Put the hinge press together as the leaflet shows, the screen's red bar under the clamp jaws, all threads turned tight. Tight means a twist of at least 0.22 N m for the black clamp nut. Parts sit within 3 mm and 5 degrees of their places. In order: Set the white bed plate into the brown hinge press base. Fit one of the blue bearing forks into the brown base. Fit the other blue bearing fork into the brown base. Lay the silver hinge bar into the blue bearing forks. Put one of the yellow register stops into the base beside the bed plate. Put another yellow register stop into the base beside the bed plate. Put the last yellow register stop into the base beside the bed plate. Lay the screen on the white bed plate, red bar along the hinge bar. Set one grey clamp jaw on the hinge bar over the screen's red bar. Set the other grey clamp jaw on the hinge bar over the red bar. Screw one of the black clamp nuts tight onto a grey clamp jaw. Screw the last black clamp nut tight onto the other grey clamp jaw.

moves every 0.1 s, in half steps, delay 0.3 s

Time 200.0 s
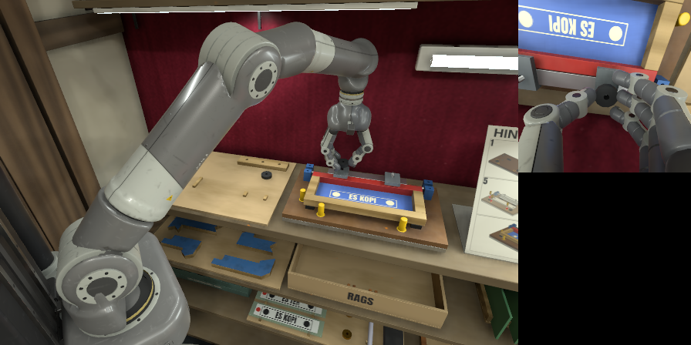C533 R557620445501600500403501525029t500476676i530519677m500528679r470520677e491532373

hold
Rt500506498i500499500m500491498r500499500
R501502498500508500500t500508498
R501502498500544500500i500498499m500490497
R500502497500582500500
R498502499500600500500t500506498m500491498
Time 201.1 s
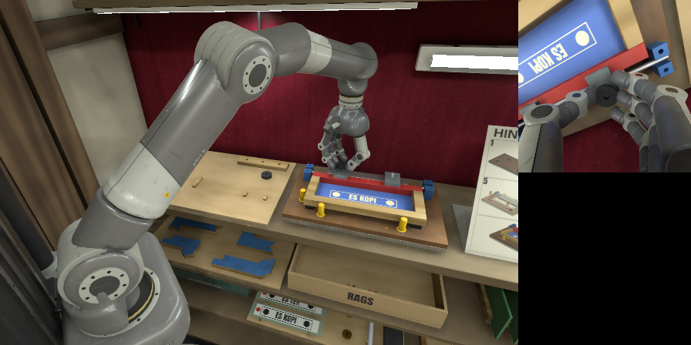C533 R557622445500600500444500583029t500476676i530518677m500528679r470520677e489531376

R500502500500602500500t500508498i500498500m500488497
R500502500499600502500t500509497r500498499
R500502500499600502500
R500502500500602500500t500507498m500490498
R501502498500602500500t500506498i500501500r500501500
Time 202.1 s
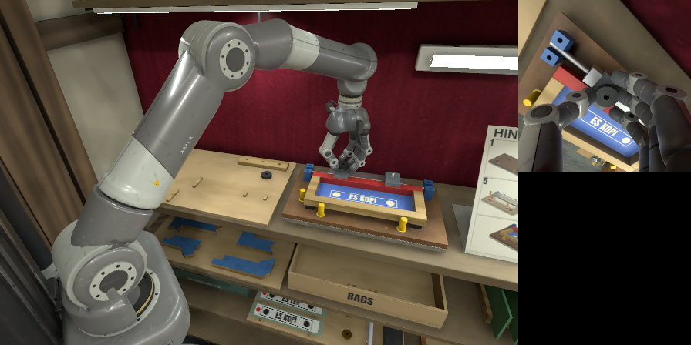C533 R556622445500600501598500520029t500476676i530518677m500528679r470519677e481530385

R501502498500602500500
R500502500499602502500t500509497
R500502500499602502500
R500502500500602500500t500508497m500490497
R500502500500602500500t500507498i500501500r500501500
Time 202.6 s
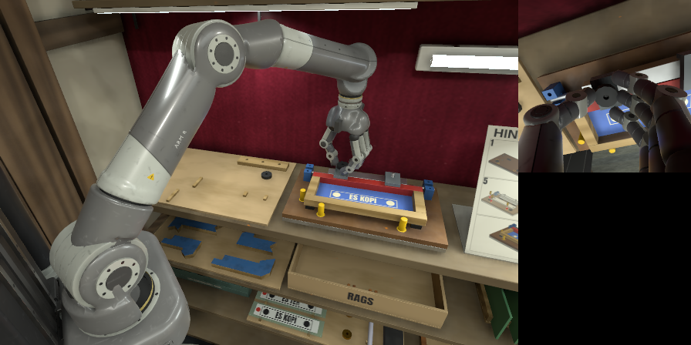C533 R556622446500600501571501429029t500475676i530518677m500527679r470519677e477531390

R500502500500602500500
R500502500500602500500
R500502500500602500500m500489497
R500502500500602500500t500509497i500499500r500499500
R500502500500594500500
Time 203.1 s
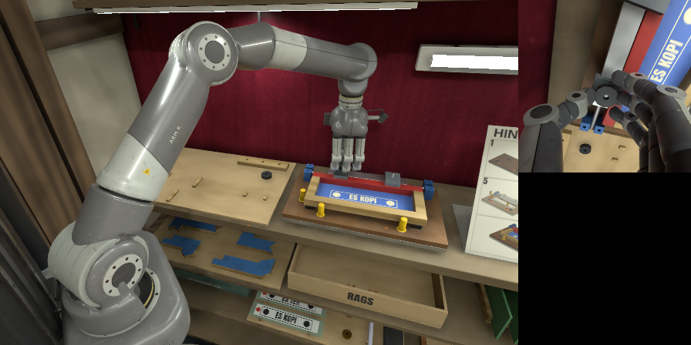C533 R557622446500600501480501402029t500475676i530518677m500527678r470519677e473533396

R500502500500558500500
hold
hold
R499500502
R499500502500500500500t500506498m500492498
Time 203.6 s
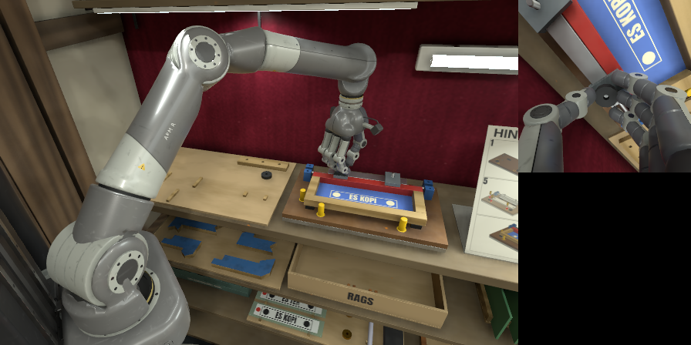C533 R557622445501600500414501449029t500475676i530518677m500527678r470518677e469536402

Rt500502499m500497499
Rt500499500i500501500m500501500r500501500
Rt500498500i500503500m500502500r500503500
Rt500497500i500504500m500503500r500504500
R498500499t500496500i500505500m500504500r500505500
Rt500495500i500508501m500504500r500507501
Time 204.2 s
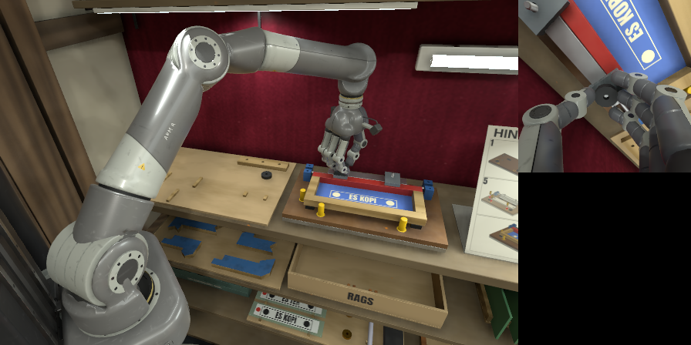C533 R557622446501600500413501450032t500474676i530518677m500529678r470519677e469536402

R501500498i500508501m500501500r500507501
Rm500498500
hold
Rt500497500i500505501m500501500r500505501
R500500497t500497500
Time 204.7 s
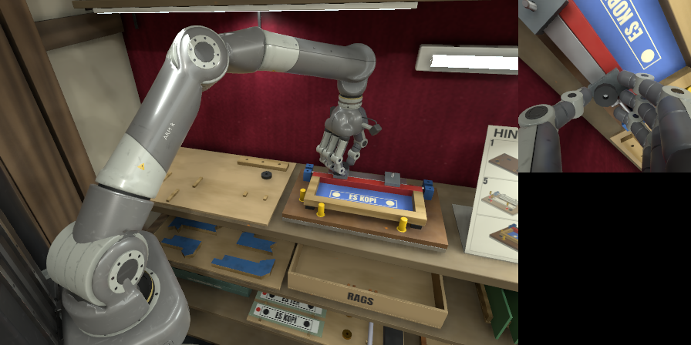C533 R557622445501600500413501450040t500469676i530527677m500532679r470527677e469536402

R498500496500492500500
R500496497500454500500
R500496497500414500500
R501498498499396502500
R500498500499394502500
R500498500500394500500
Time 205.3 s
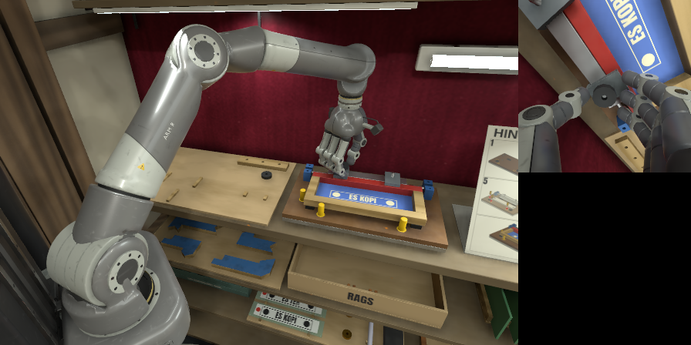C533 R557622445501600500422501437044t500466676i530532678m500533679r470532678e470535401

R501500498500392500500
R501500498500392500500
R502500501500394500500
R500498500500394500500
R500500500500394500500
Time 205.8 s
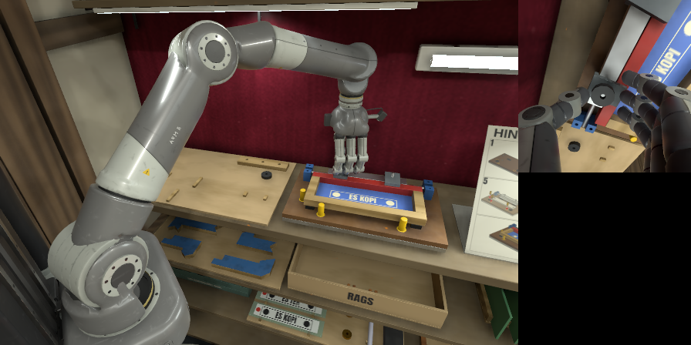C533 R557622445500600500513500401044t500466676i530532678m500533679r470532678e474532394

R500500500500394500500
R500500500500394500500
R500498500501396498500
R500500500501398498500
R500500500500398500500
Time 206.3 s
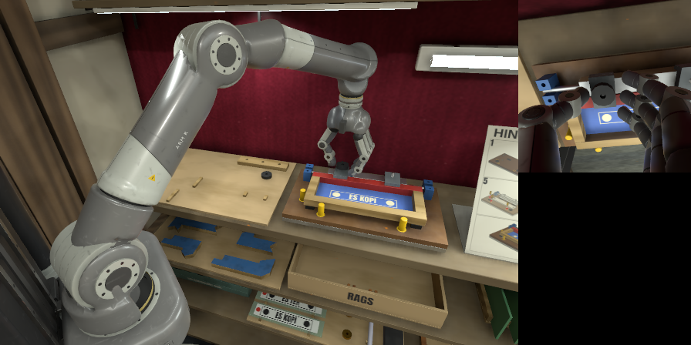C533 R557622445501600500592499460044t500466676i530532678m500533679r470532678e479531388

R500500500500398500500
R500500500500398500500
R498500499500398500500
R500500500500400500500
R500500500500400500500
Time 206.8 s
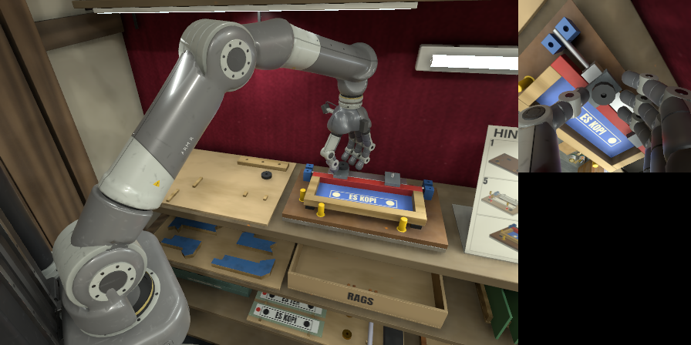C533 R557622445501600501583498556044t500466676i530532678m500533679r470532678e482530383

R500500500501398498500
R500500500503398500500
R500498500500400500500
R501500498500402500500
R500500500500402500500
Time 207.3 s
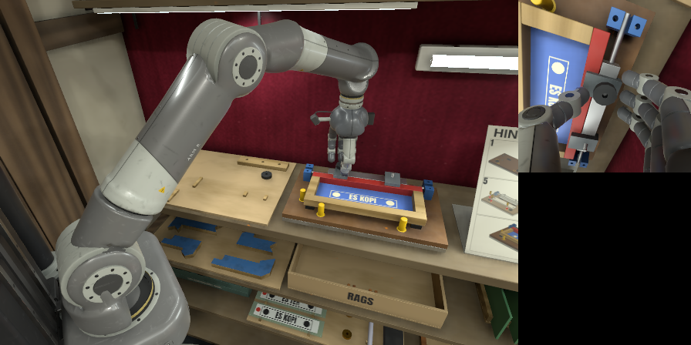C533 R557622445500600502500498600044t500466676i530532678m500533679r470532678e486530378

R500500500500404500500
R500500500500404500500t500502499i500499499m500498499r500499499
R500502500500402500500t500505499i500497499m500497499r500497499
R503504500500408500500t500505500i500495500m500495500r500495500
R503504500499442502500t500505500m500495500
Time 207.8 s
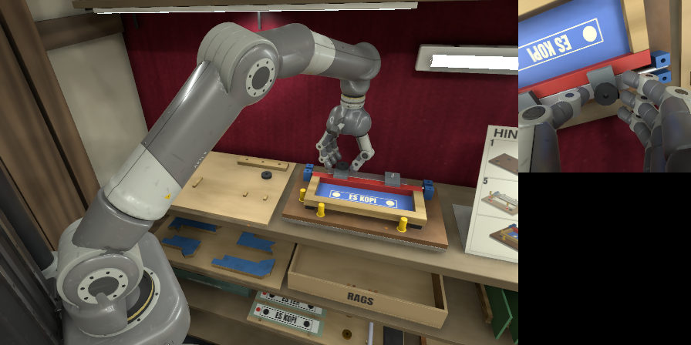C533 R557621445498600502418497558044t500466676i530532678m500533679r470532678e491532374

R500502500499480502500i500496500m500496500r500496500
R500498500i500500499m500499500r500501500
Rt500504498i500499499m500498499r500499499
Rt500507498i500498499m500496499r500498499
Rt500509497i500496499m500495498r500496499
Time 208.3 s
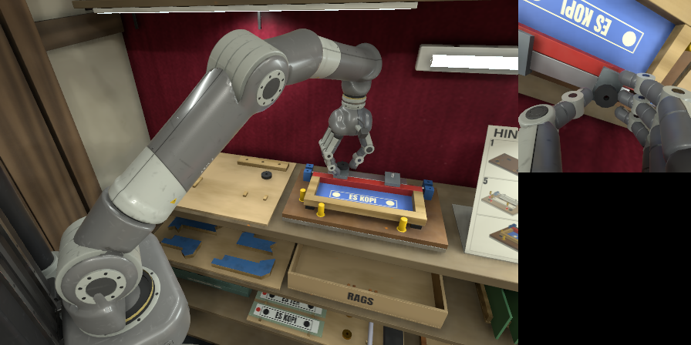C533 R557622445497600500400497497034t500471676i530527678m500529678r470527678e494535373

Rt500507498m500494498r500496499
R500500500500504500500i500497500m500493499
R500500500500538500500i500498500r500498500
R501500498500580500500t500506499i500498500r500498500
R500498497500596500500t500507498i500498500m500492498
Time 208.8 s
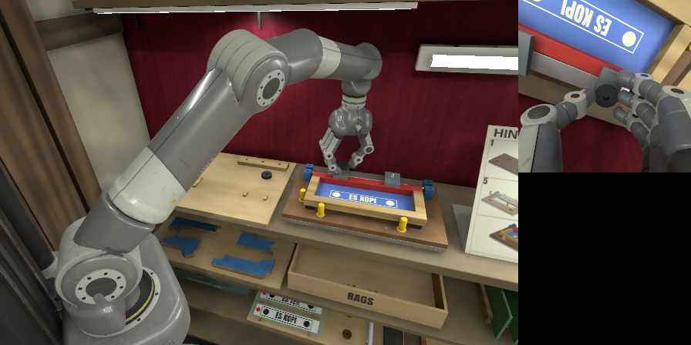C533 R557622445497600500400497498030t500475674i530524677m500529678r470524677e494535373

R500498497500598500500m500491498r500498500
R498500499500598500500t500508498i500497500m500489497r500497500
R497500500500598500500
R496498499500598500500
R496498499500598500500
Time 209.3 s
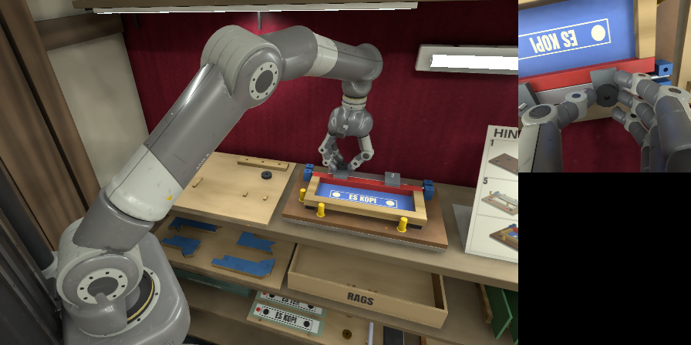C533 R557622445497600502421497561029t500476674i530521677m500529679r470522677e491533375

R496500499500596500500t500506498m500491498
R496500502500596500500t500505499i500501500r500501500
R496498502500598500500t500504499m500492498
R496500502500600500500t500503500i500502501r500502501
R496500502500600500500t500502500r500502501
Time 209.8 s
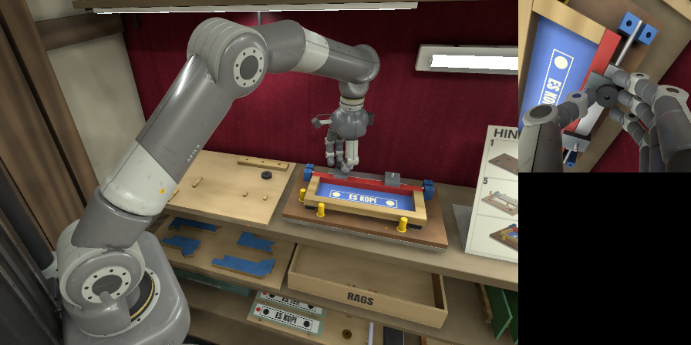C533 R556622444500600503503497600029t500477675i530519677m500529679r470519677e486529377

R499500502500602500500m500493499
R499500502500602500500t500501500i500502501m500494499r500502501
R499500502500602500500t500501500i500502500r500502500
R499500502499602502500t500500499
R499500502499602502500t500499500m500495499
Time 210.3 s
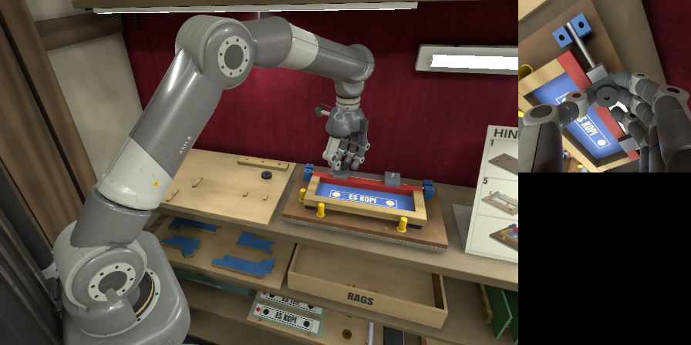C533 R556622445502600502584497554030t500476676i530521677m500529679r470521677e481528382

R500500503500602500500i500501500r500501500
R499500502500602500500t500502499m500494498r500499500
R500500503500604500500t500506499i500498500m500492498r500498500
R500500503500606500500t500507498
R502500501500608500500t500508498i500497499m500491498r500498499
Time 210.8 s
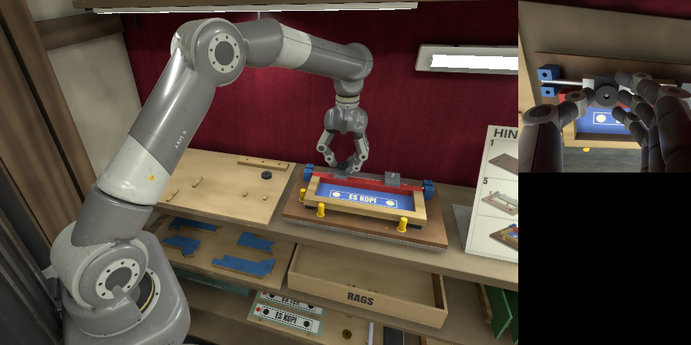C533 R556622446502600499587498451031t500474676i530523678m500529679r470523678e476531390

R502500501500608500500t500506498m500492498
R503500500500606500500t500503499i500501500m500493498r500501500e496512519
R503500500499606502500t500502500m500494499
R501498498499608502500t500501500i500502501r500502501
R501500498500608500500m500495499
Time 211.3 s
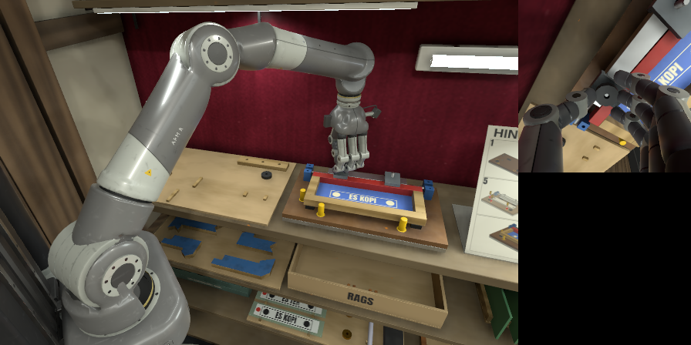C533 R556622446500600498503498400029t500476675i530520677m500528679r470521677e474534397

R501500498500606500500
R501500498500578500500t500502499i500501500r500501500
R501500498498534499500t500502499m500496499
Rt500501499i500501500r500501500
Rt500502499
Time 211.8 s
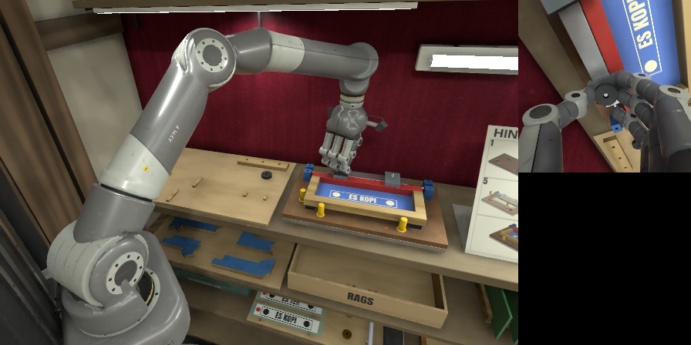C533 R557622446497600499417498444030t500474676i530522678m500528679r470523678e472538402

Rt500504499i500499500m500495499r500499500
Rt500502500m500498500r500499500
R498500499t500499500i500501500m500501500r500501500
R498500496t500498500i500502500m500502500r500502500
Rt500497500i500504500m500504500r500504500
R501498496500472500500t500496500i500505500m500505500r500505500
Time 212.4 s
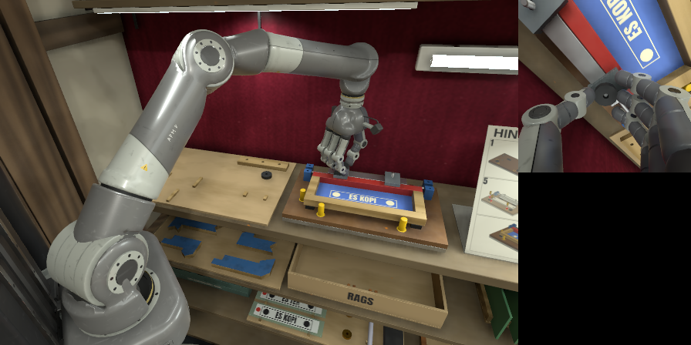C533 R557622446498600499413498450031t500474676i530522678m500528679r470523678e471538403

R500496497500430500500t500493499i500508500m500505499r500507500
R498496499500406500500m500502499r500506500
R500498500500398500500t500496500
R502500501500398500500
R500500500500398500500
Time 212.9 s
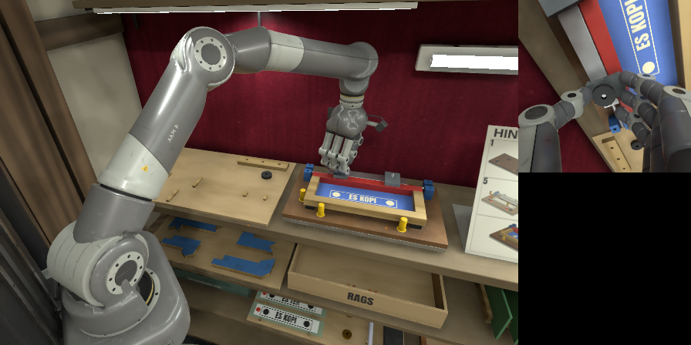C533 R557622445499600498436498423042t500468676i530529678m500533679r470529678e472536401

R500498500500398500500
R500498500500398500500
R500500500500400500500
R501500498500400500500
R501500498500398500500
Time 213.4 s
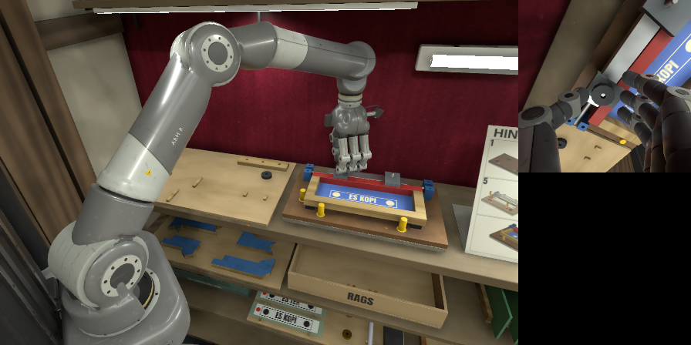C533 R557622445501600497539497408045t500465676i530532678m500533678r470532678e475532394

R500500500502398501500
R500498500502398501500
R500498500500398500500
R500500500500400500500
R500502500500398500500
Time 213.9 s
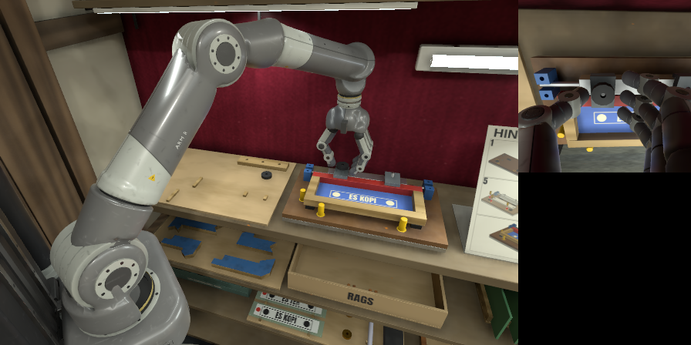C533 R557622445502600500596498471045t500465676i530532678m500533678r470532678e478530388

R500500500500398500500
R500500500500398500500
R500500500500398500500
R500500500500398500500
R500500500500400500500
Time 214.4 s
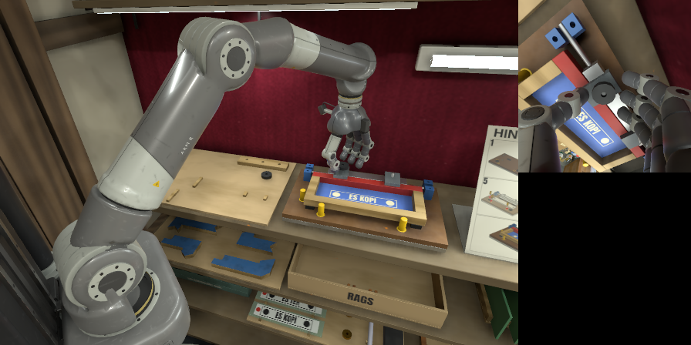C533 R557621445502600502577497564045t500465676i530532678m500533678r470532678e482529382

R498500499500402500500
R498500499500404500500
R500500500500404500500
R500500500500404500500
R501500498500404500500
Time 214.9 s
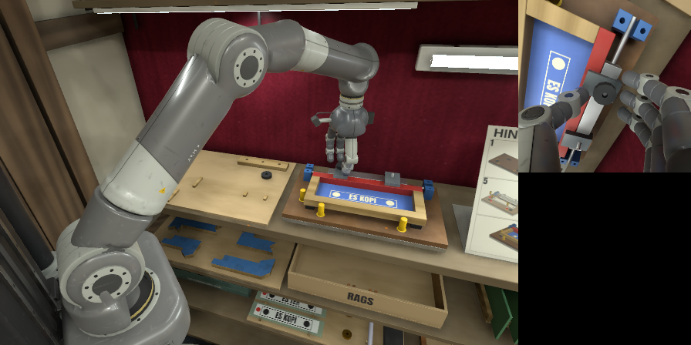C533 R557622445499600503481497598045t500465676i530532678m500533678r470532678e487530377

R501500498500402500500t500501500m500499500
R503502500500402500500t500505499i500498500m500497500r500499500
R503504500500416500500t500505500i500496500m500495500r500496500
R502502501500454500500t500505500i500496500m500495500
Rt500504500i500496500m500495500r500496500
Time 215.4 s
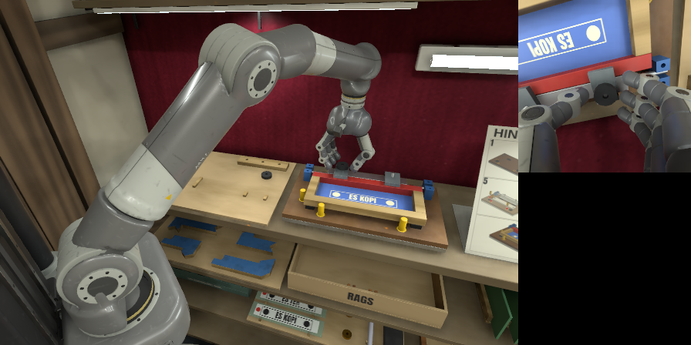C533 R557622445497600502414497551044t500465676i530532678m500533678r470532678e491532374

R500500500t500501500i500501500m500499500r500501500
R501500498500500500500t500503499i500499500m500498499r500499500
Rt500506498i500498500m500497499r500498500
Rt500510497i500495499m500494498r500495499
hold
